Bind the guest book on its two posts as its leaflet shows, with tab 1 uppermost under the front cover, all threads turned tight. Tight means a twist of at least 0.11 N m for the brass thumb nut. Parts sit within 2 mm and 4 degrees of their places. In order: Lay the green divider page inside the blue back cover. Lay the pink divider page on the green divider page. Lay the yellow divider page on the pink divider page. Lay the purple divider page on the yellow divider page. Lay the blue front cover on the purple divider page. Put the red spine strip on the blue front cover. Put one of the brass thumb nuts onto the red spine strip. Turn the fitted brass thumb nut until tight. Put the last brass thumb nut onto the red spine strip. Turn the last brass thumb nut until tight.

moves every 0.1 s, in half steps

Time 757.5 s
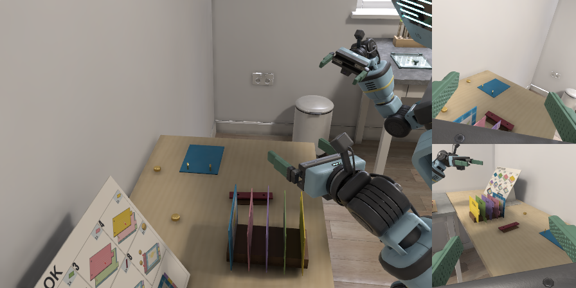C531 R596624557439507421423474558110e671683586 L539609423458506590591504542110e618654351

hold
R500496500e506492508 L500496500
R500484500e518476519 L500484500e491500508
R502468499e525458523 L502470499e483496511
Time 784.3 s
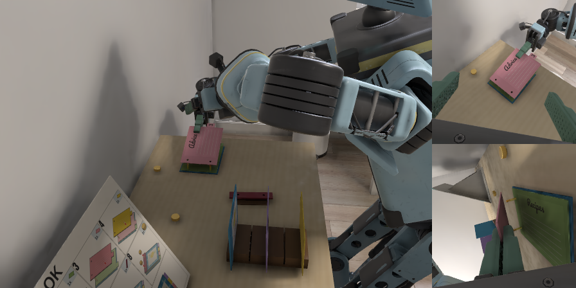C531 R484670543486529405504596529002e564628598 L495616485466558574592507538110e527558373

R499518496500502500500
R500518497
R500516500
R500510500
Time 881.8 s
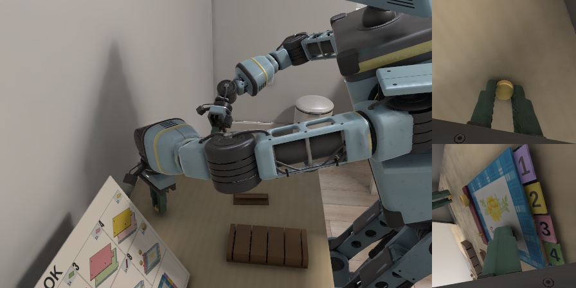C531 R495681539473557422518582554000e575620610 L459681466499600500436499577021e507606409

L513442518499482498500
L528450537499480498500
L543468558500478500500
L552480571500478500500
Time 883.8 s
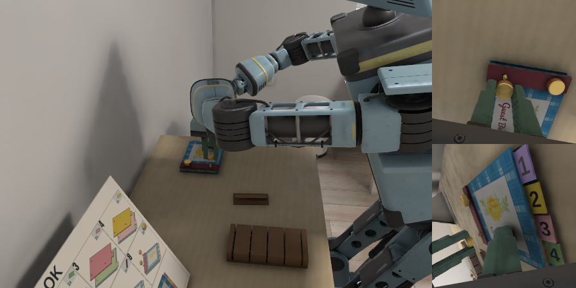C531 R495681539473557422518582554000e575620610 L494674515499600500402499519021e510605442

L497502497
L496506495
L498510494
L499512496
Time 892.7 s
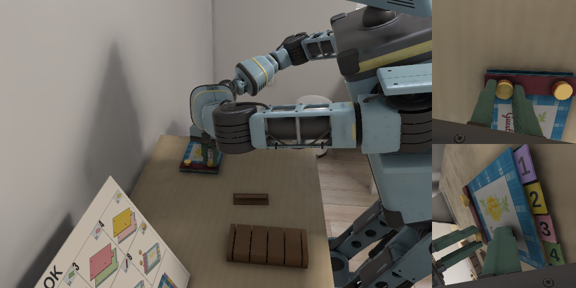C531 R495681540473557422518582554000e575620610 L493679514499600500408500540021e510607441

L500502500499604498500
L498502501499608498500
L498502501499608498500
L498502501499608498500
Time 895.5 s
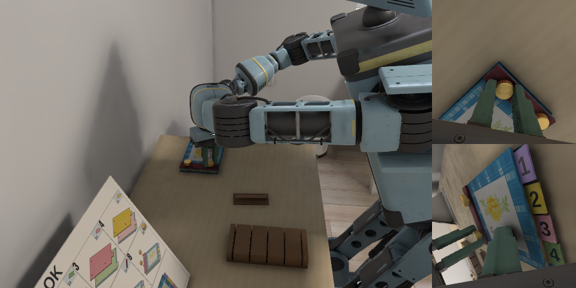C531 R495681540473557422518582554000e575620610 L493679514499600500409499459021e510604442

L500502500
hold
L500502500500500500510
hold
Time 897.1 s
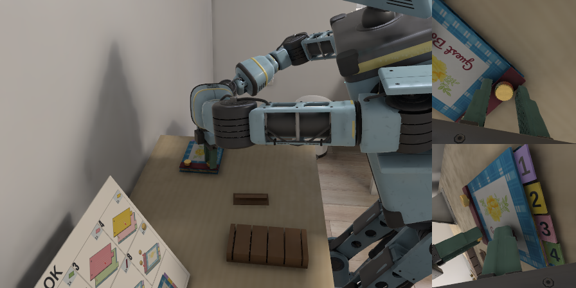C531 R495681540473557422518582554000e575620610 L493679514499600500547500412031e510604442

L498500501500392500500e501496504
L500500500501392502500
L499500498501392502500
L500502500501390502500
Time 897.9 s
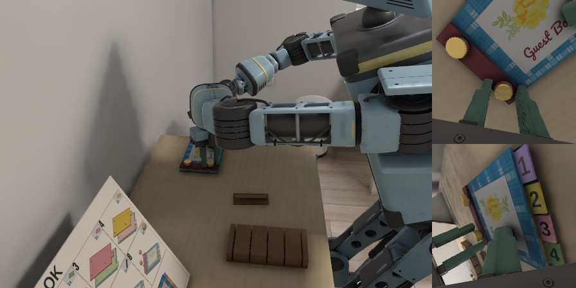C531 R495681540473557422518582554000e575620610 L493679514500600499586501552031e510605442

L500500500501392502500
L500500500501392502500
L500500500501392502500
L500500500500392500500e500498500
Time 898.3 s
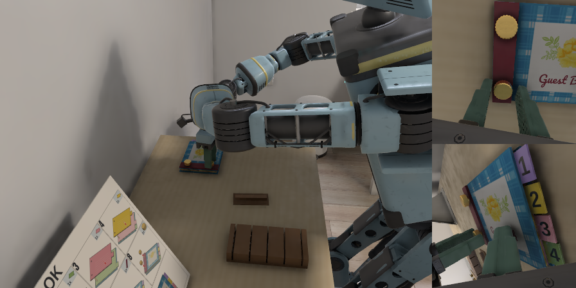C531 R495681540473557422518582554000e575620610 L493679514499600500522501598031e510606442

L500502500500392500500
L498500501501392502500
L498500501501392502500
L500500500500392500500
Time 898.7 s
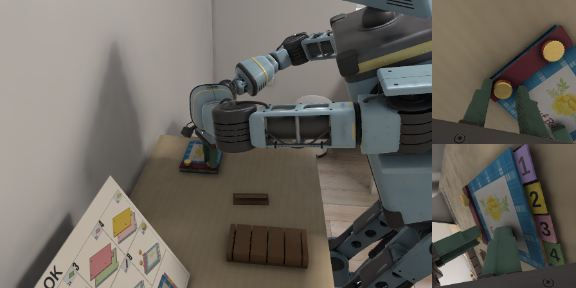C531 R495681540473557422518582554000e575620610 L493679514500600500444500583031e510606441

L500502500500392500500
L498500501501392502500
L498500501501398502500
L500500500500436500500
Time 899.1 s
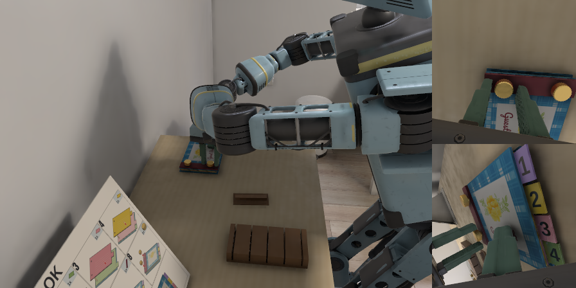C531 R495681540473557422518582554000e575620610 L493679514500600500403500523031e510607441

hold
L500502500500496500500
L500502500500500500469
hold
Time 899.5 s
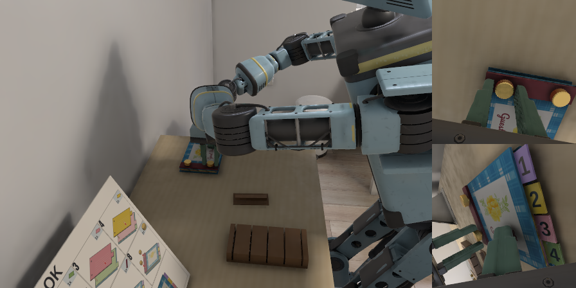C531 R495681540473557422518582554000e575620610 L493679514500600500402500518022e510608441

hold
hold
L500500500500508500500
L500500500500546500500
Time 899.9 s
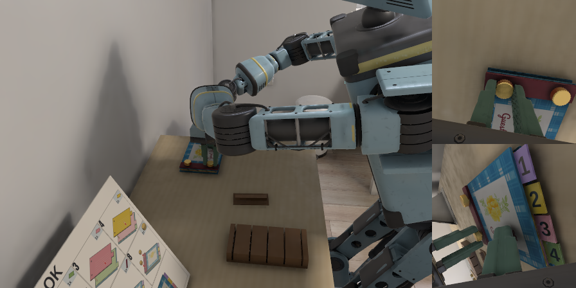C531 R495681540473557422518582554000e575620610 L493679514500600500402500521021e510608441

L500500500499586498500
L498500501499604498500
L498500501499608498500e500488503
L498500501499608498500
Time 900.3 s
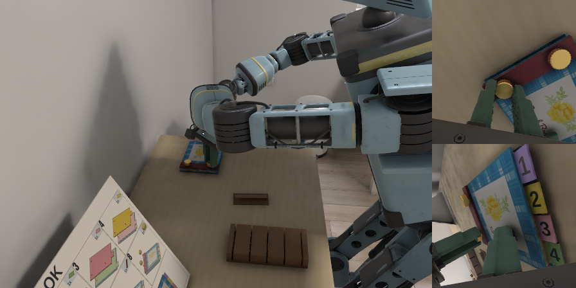C531 R495681540473557422518582554000e575620610 L494679514500600500448500585021e510606441

L498500501499608498500
L498500501499608498500
L497500503500608500500
L497500503500608500500
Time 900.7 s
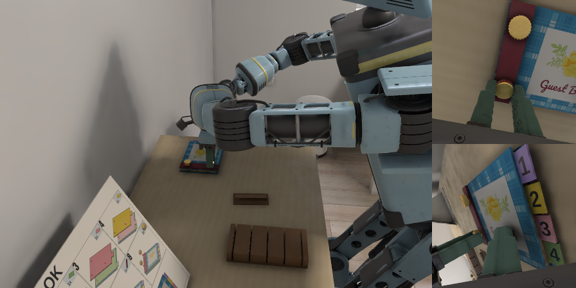C531 R495681540473557422518582554000e575620610 L494679514500600499525501597021e510605442

L497500503499610498500
L497500503499610498500
L498500504500608500500
L498500504502608499500
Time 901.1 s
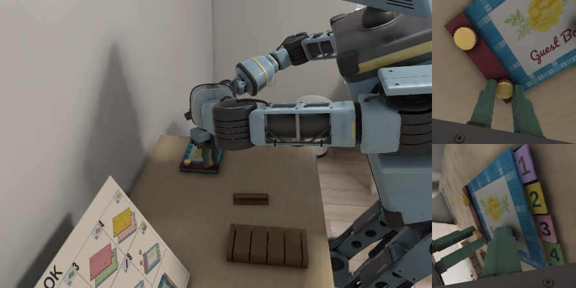C531 R495681540473557422518582554000e575620610 L493679514499600499582501557021e510605442

L498500504502610499500
L498500504500608500500
L500500506499608498500
L501500504499610498500
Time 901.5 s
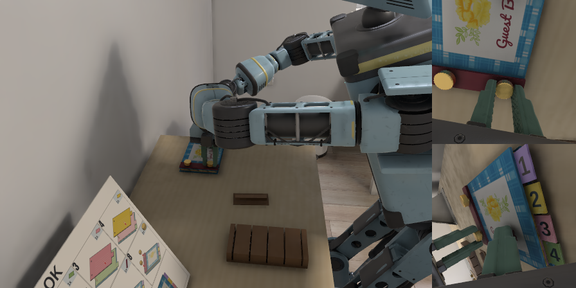C531 R495681540473557422518582554000e575620610 L493679514499600498595501469021e510605442

L501500504500608497500
L501500504500608497500
L501500504500608497500
L501500504500610497500
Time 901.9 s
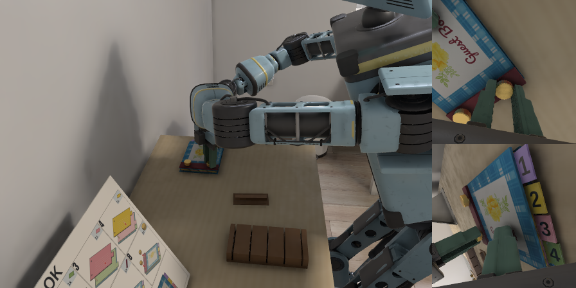C531 R495681540473557422518582554000e575620610 L493679514499600499543500410021e510604442

L501500502500608497500
L501500502500608497500
L501502502499608498500e501492504
L501502502499608498500
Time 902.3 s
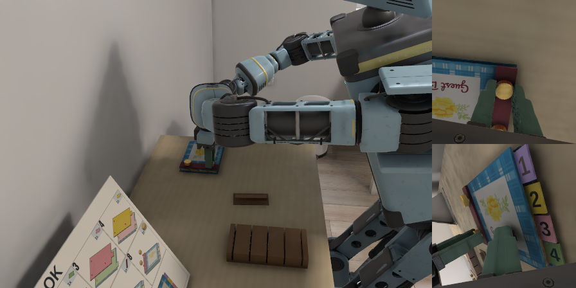C531 R495681540473557422518582554000e575620610 L493679514499600500465500406021e510604442

L501502502499608498500
L501502502499610498500
L501502502499602498500
L501502502499564498500
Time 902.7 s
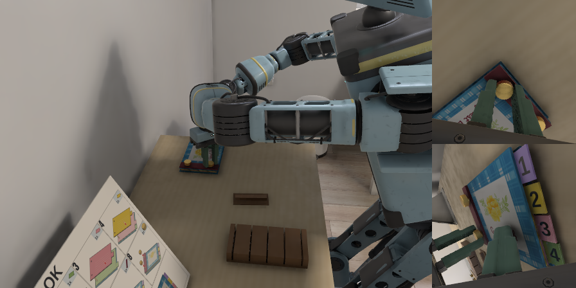C531 R495681540473557422518582554000e575620610 L493679514499600500410499456021e510603442

hold
L500500500500504500500
hold
hold
L500502500500500500510
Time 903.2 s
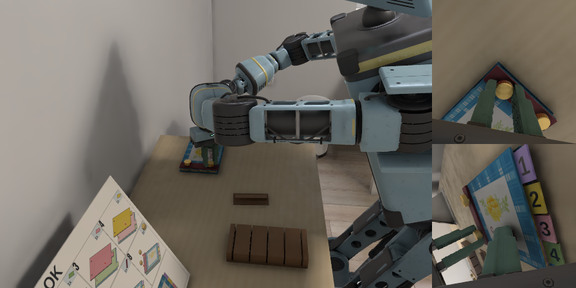C531 R495681540473557422518582554000e575620610 L493679514499600500408499460021e510603442

hold
hold
L498500501
L498500501500492500500
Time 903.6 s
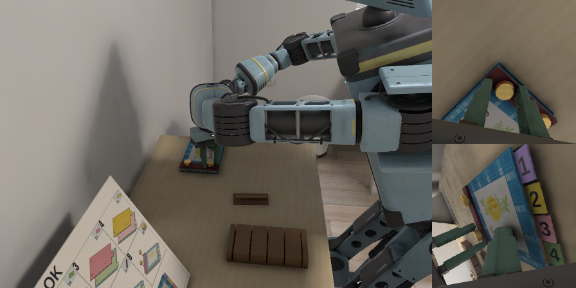C531 R495681540473557422518582554000e575620610 L493679514499600500408499460031e510603442

L500500500500454500500
L500500500500414500500
L497500500501394502500
L497500500501392502500
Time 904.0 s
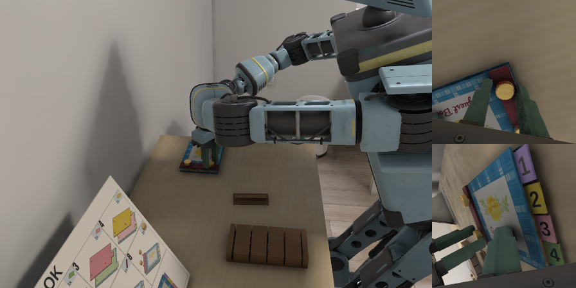C531 R495681540473557422518582554000e575620610 L493679514499600500441499419031e510604442

L500500500501392502500
L500500500501392502500
L500500500500390500500
L498500501500390500500e501496502
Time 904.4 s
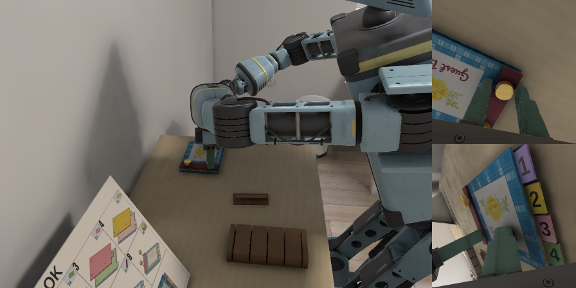C531 R495681540473557422518582554000e575620610 L493679514499600500518500402031e510604442

L498500501501392502500
L498500501501392502500
L500500500501392502500
L500500500501392502500
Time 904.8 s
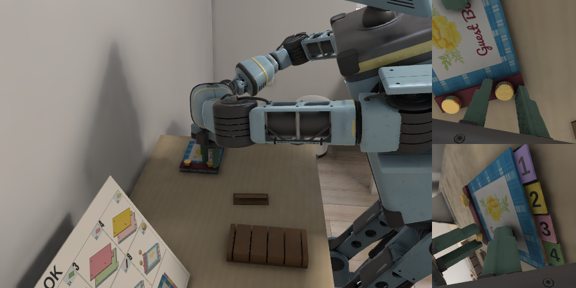C531 R495681540473557422518582554000e575620610 L493679514499600499584501446031e510604442

L499500498501392502500
L499502498500390500500
L500502500500392500500
L501500502501392502500
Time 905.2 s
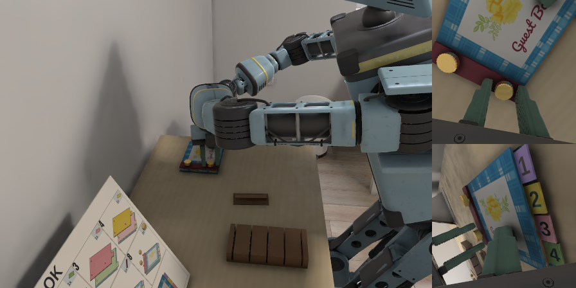C531 R495681540473557422518582554000e575620610 L493679514500600499597501524031e510605442

L500500500501392502500e499496498
L498500501501392502500
L498500501501392502500
L500500500501390502500
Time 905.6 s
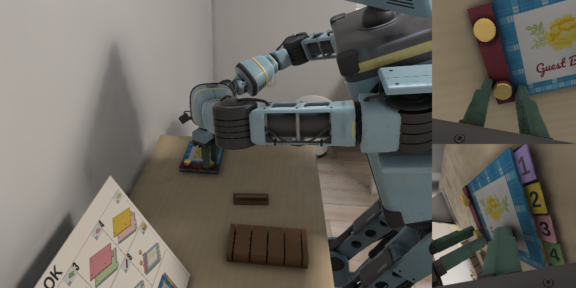C531 R495681540473557422518582554000e575620610 L493679514499600499550501587031e510605442

L499502498501392502500
L500502500500392500500
L500500500500392500500
L498500501501390502500
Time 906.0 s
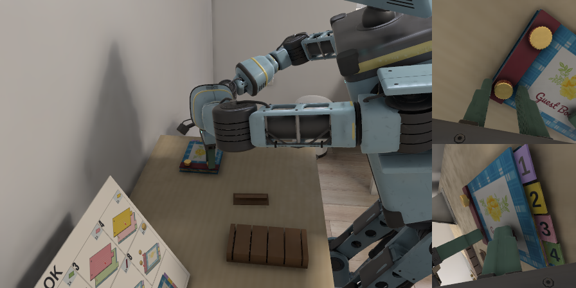C531 R495681540473557422518582554000e575620610 L493679514500600499481501598031e510606442

L498500501501392502500
L500500500500392500500
L500500500500392500500e500498500
L498500501501398502500
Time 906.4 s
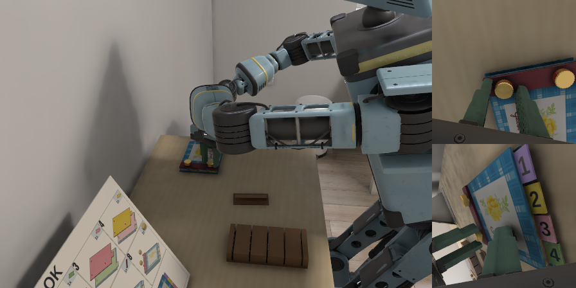C531 R495681540473557422518582554000e575620610 L493679514500600500411500545031e510607441

L498500501501436502500
hold
hold
L500500500500500500469
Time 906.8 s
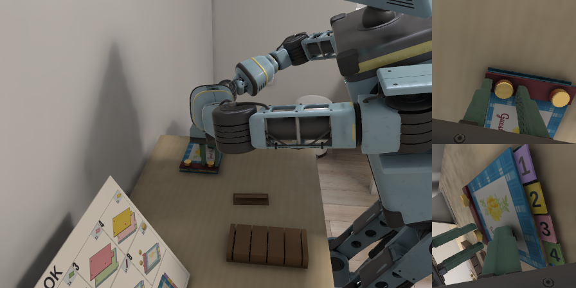C531 R495681540473557422518582554000e575620610 L493679514499600500402499518031e510607441

hold
hold
hold
L500500500500508500500
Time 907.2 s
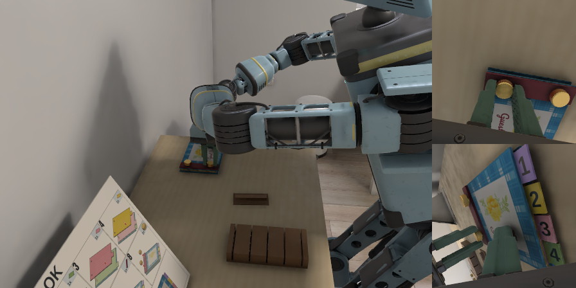C531 R495681540473557422518582554000e575620610 L493679514499600500402499518021e510607441

L500500500499546498500
L500500500499586498500
L498500501499604498500
L498500501499608498500
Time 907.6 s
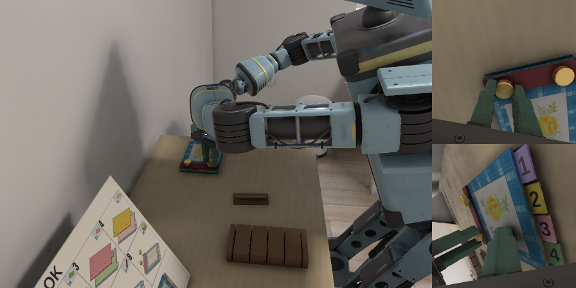C531 R495681540473557422518582554000e575620610 L494679514500600500424500565021e510606441

L498500501499608498500
L498500501499608498500
L498500501499608498500
L498500501499608498500
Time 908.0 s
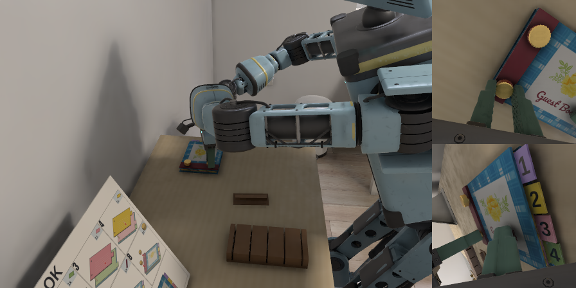C531 R495681540473557422518582554000e575620610 L494679514500600500495500600021e510606442

L498500501499610498500
L498502501500608500500
L500502503500608500500
L500502503500608500500
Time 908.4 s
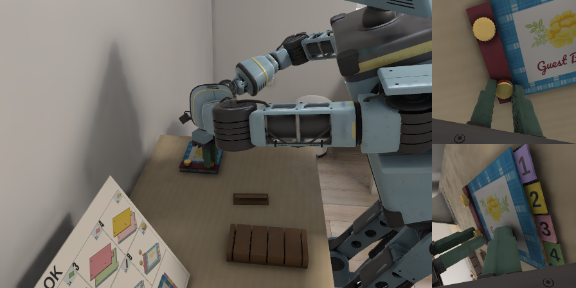C531 R495681540473557422518582554000e575620610 L493679514500600499569501573021e510605442

L500502503499610498500
L500502503499608498500
L500502503499608498500
L500502503500610500500
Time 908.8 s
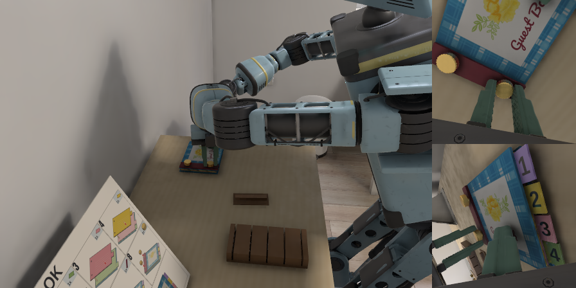C531 R495681540473557422518582554000e575620610 L493679514499600499600501500021e510605442

L501502504500610497500
L501502504500610497500
L501502504500608497500
L501502504500608497500
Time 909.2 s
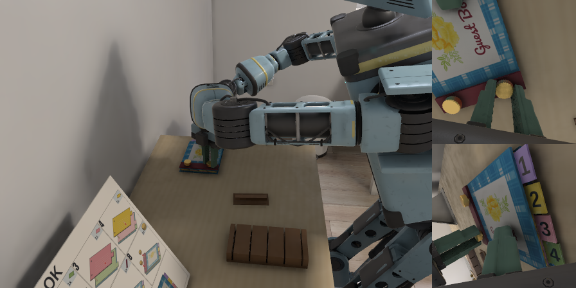C531 R495681540473557422518582554000e575620610 L493679514499600499575500434021e510604442

L503502503499608498500
L503502503499610498500e500492503
L503502503499610498500
L501502502497610497500
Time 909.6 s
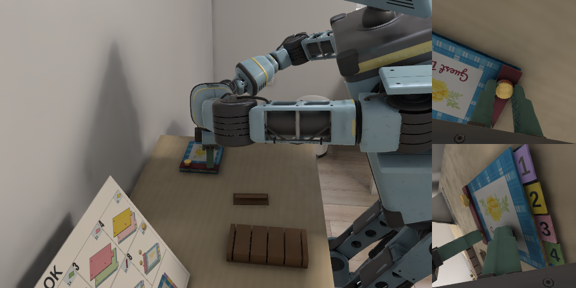C531 R495681540473557422518582554000e575620610 L493679514498600500494500400021e510603442

L501502502497608497500
L501502502499608498500
L501502502499608498500
L501502502499602498500
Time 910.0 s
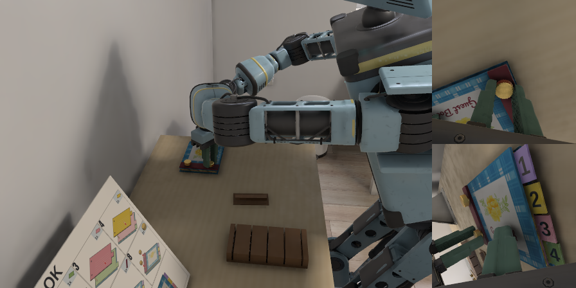C531 R495681540473557422518582554000e575620610 L493679514499600500424499435021e510603442

L501502502499564498500
hold
L500502500500504500500
hold
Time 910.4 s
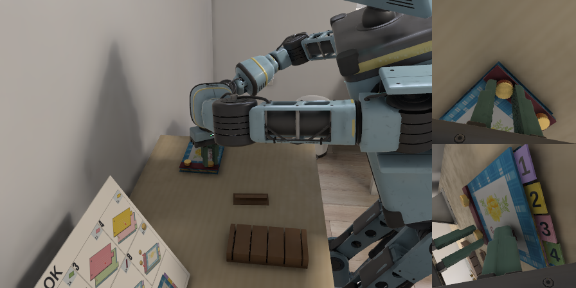C531 R495681540473557422518582554000e575620610 L493679514499600500409499460021e510603442

L500502500500500500510
hold
hold
hold
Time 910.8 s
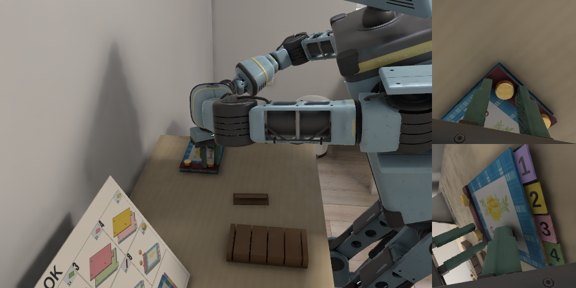C531 R495681540473557422518582554000e575620610 L493679514499600500408499460031e510603442

L498500501500492500500
L498500501500456500500
L500500500500420500500
L500500500501402502500
